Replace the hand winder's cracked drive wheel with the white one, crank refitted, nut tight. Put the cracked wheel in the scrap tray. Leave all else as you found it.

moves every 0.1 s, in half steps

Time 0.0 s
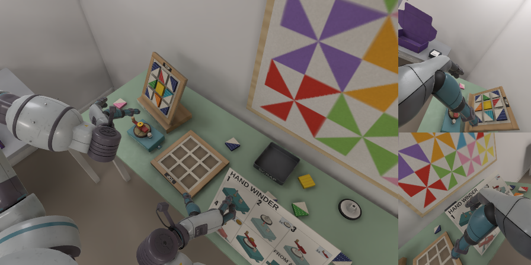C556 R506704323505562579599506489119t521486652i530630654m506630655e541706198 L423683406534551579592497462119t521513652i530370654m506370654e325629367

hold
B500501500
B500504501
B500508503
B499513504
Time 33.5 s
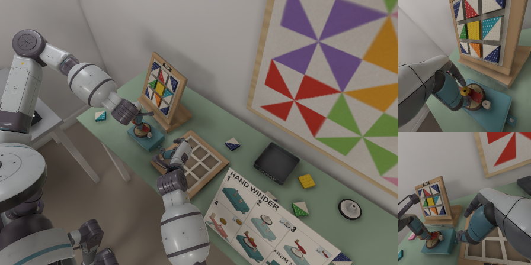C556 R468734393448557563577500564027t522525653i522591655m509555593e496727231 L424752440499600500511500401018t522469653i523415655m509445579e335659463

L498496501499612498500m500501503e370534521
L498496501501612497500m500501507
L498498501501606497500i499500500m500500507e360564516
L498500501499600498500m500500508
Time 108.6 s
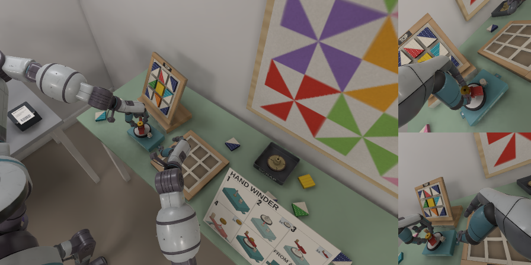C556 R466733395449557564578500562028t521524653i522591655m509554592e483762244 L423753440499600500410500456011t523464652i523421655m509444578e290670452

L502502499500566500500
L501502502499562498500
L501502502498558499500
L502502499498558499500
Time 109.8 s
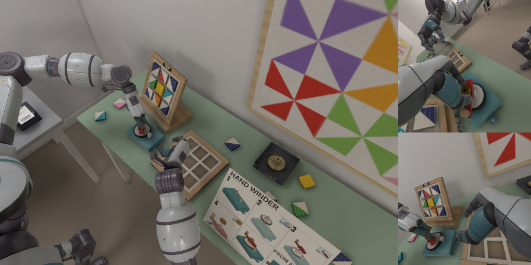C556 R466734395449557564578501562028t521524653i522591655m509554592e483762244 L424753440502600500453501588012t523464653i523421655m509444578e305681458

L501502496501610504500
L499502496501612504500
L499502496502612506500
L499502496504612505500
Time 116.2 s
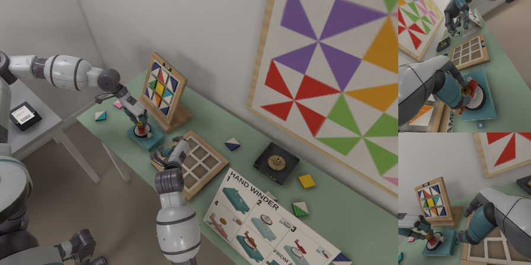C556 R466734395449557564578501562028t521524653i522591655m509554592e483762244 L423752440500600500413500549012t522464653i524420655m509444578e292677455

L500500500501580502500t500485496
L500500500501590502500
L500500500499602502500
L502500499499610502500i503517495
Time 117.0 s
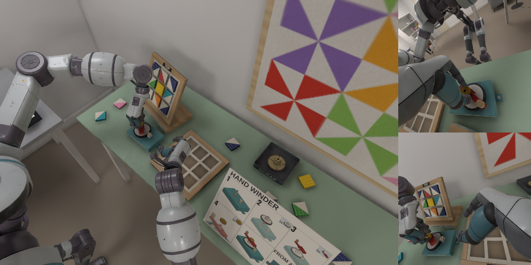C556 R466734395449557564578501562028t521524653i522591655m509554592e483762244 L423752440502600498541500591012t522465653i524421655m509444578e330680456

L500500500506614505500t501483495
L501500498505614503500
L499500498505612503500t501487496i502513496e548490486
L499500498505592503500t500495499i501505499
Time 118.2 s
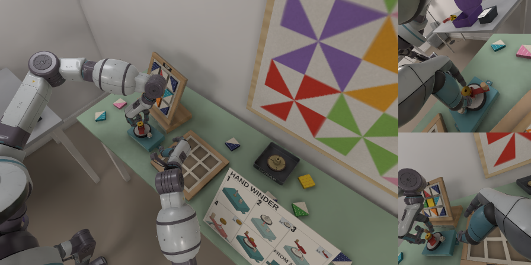C556 R467734395449557564578501562028t521524653i522591655m509554592e483762244 L423752439500600501588499548020t522470653i523415655m509444578e342678453

L499500502498386501500m500502508
L499498502498386499500m500502509
L499498502497386497500m500500509
L499498502497386497500
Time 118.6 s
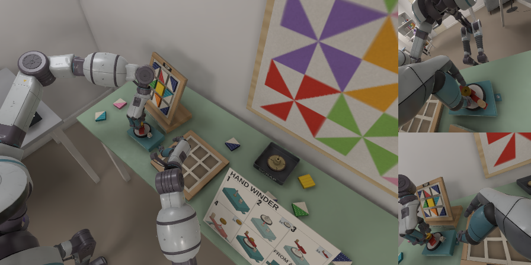C556 R467734395449557564578501562028t521525653i522591655m509554592e483762244 L424752439499600501524499597019t521470653i523415655m509446588e327680457

L497500503497386497500m500500503
L498500501499388496500m500500502
L498498501499390496500m500500502
L498498501499400496500
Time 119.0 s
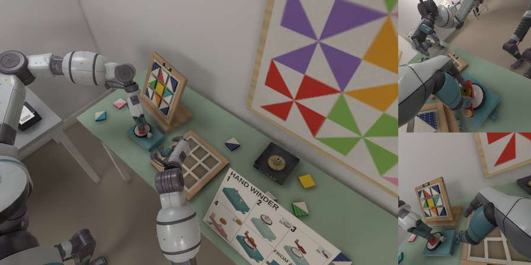C556 R466734395449557564578501562028t521524653i522591655m509554592e483762244 L423752440498600501446499584019t521470653i523415655m509446592e304679457

L498498501499410496500
L499500498501418496500e429486486
L499498498501428496500
L499498498501438496500
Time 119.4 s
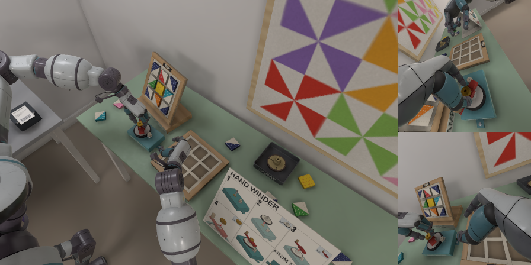C556 R466733395449557564578500562028t521524653i522591655m509554592e483762244 L423752440499600500408499538019t521470653i523415655m509446593e291675454

L498500501501442498500
L499500498501442498500
L499500498501442498500e505432474
L499500498502444499500
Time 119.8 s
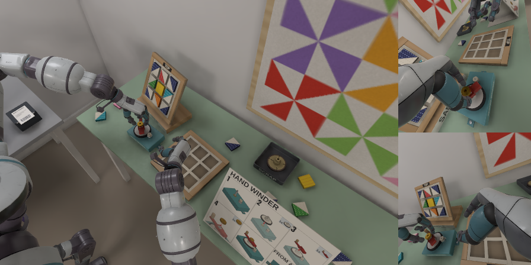C556 R466734395449557564578501562028t521524653i522591655m509554592e483762244 L423752440500600499400500496019t521470653i523415655m509446593e288665450

L499498498502446499500e509470489
L499500498502444501500e504510507
L499502502502436499500e513534517
L501500502502426499500e528542523
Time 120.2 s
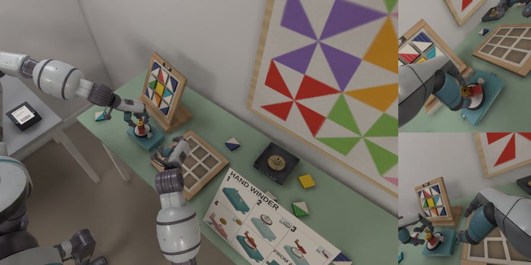C556 R466734395449557564578501562028t521524653i522591655m509554592e483762244 L423752440500600499411499455019t521470653i523415655m509446593e291664450

L500498500502420499500e551520516
L501500498502412501500
L503502497502408501500t500499500i500502500e606452491
L503502497504418501500t500495500i500505500
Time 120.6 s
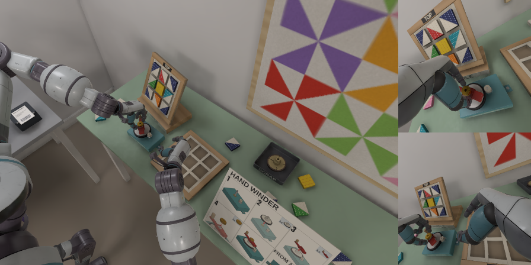C556 R466734395449557564578501562028t521524653i522591655m509554592e483762244 L423752440501600498454499411019t521470653i523415655m509446593e305662451

L501504498503436503500i500506500
L500502500503462503500t500495500e555484494
Lt500499500i500504499
Lt501493498i501509497m500500497
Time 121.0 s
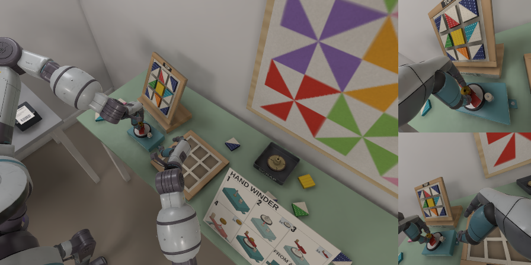C556 R467734395449557564578501562028t521524653i522591655m509554592e483762244 L423752440501600500483500401013t521466653i523418655m509446593e316659450

Lt502486496i503515495m500501496
Lt502484495i503517495
L499500498500516500500t501484495m500500496
L499498498500538500500t501484496m500500496
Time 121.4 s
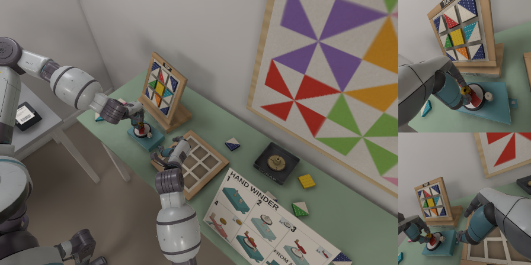C556 R467734395449557564578501562028t521524653i522591655m509554592e483762244 L423753440500600500479500402011t522464652i524420654m509447588e315659450

L498498501500566500500i502517495m500500496
L498498501500590500500t501485496m500500496
L498498501499594498500e401522498
L498500501499584498500m500500496e420502491
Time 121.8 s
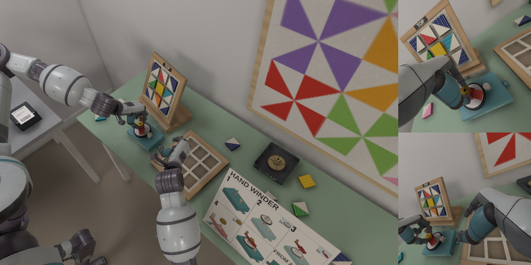C556 R466734395449557564578501562028t521524653i522591655m509554592e483762244 L423753440499600500430500429011t522464653i523419654m509446583e298664451

L500498500499576498500
L500500500498572499500m500499497
L498500501498566499500
L498498501498560499500e482516501
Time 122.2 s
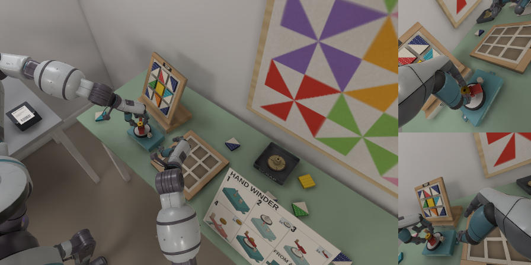C556 R467734395449557564578501562028t521524653i522591655m509554592e483762244 L423753440499600501404499473011t522463652i523419655m509445580e289667451

L501498502498558499500m500499499
L501498502498558499500
L500498500498558499500
L500498500498558499500
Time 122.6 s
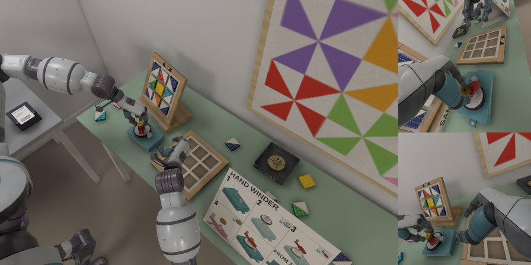C556 R466734395449557564578501562028t521524653i522591655m509554592e483762244 L423753440500600501401500515011t522463653i523419654m509445579e288672452

L500498500498560501500
L500500500500564500500
L502500499500572500500
L502498499499578502500
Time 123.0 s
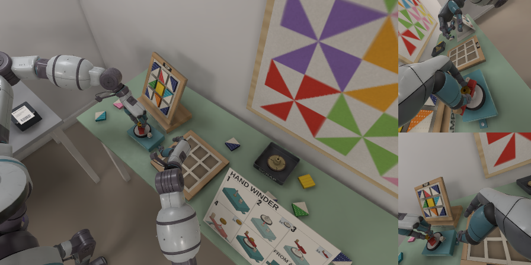C556 R466734395449557564578501562028t521524653i522591655m509554592e483762244 L423753440501600501419500559011t522463653i523420654m509445579e293679456

L502500499499588502500
L502500499499600502500
L502500499501608502500
L501500498501612504500
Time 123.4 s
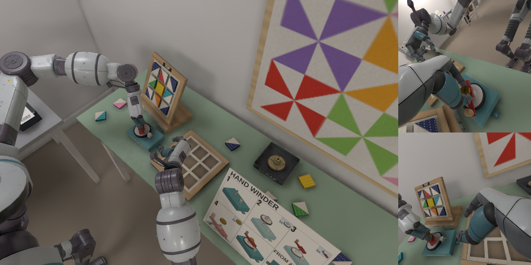C556 R466734395449557564578501562028t521524653i522591655m509554592e483762244 L423753440502600500476500597011t522464653i523420654m509445579e312681458

L501500498501614504500
L501500498503614503500
L501500498503614503500
L499500498504614505500
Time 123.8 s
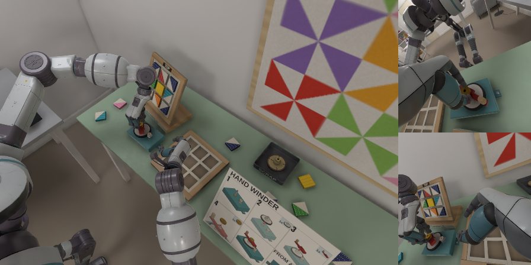C556 R466734395449557564578501562028t521524653i522591655m509554592e483762244 L423753440502600499555500583011t523464653i523420654m509445579e333680456

L499500498506614505500e572492483
L499500498505614503500t499486496i502514496
L499500498505596503500t499493499i501506499
L499500498505572503500t499500500i500499500
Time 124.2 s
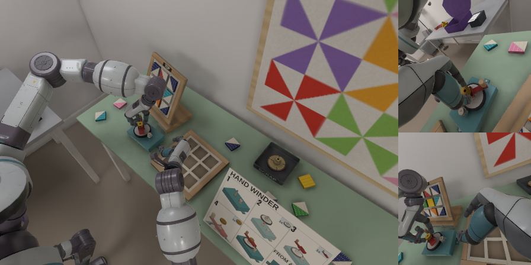C556 R467734395449557564578501562028t521524653i522591655m509554592e483762244 L423753440501600498598500520012t523465653i523421654m509445579e344679453

L499500498504542501500t500501500
Li500499500
L500498500502488501500t500501500i500499500
L501498502502464501500t500501500i500498500
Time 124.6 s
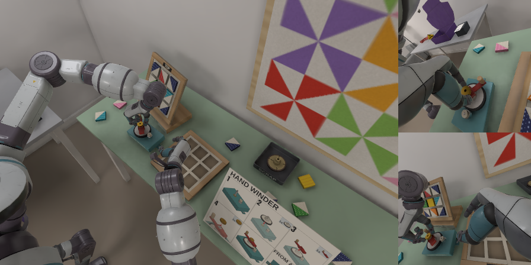C556 R466734395449557564578501562028t521524653i522591655m509554592e483762244 L423753439500600499600500505015t523467653i523419655m509445579e345677452

L501498502500434500500t500502500e487510506
L501498502499406498500
L499496502500390500500m500500501
L499496502498386501500i500498500m500501506
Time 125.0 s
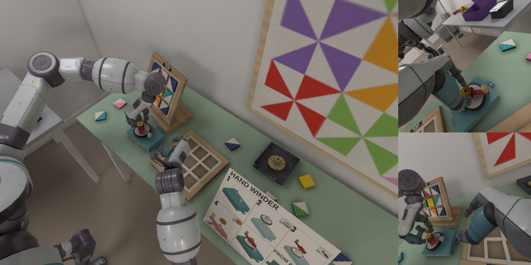C556 R467734395449557564578501562028t521524653i522591655m509554592e483762244 L423752439500600501579499562018t523469653i523417654m509445579e340679454

L501498502498386499500t499501500i499498500m500500507
L499498502497386497500m500500507e401516519
L498498501497386497500m500500507
L499498502497386497500i500499500m500500503
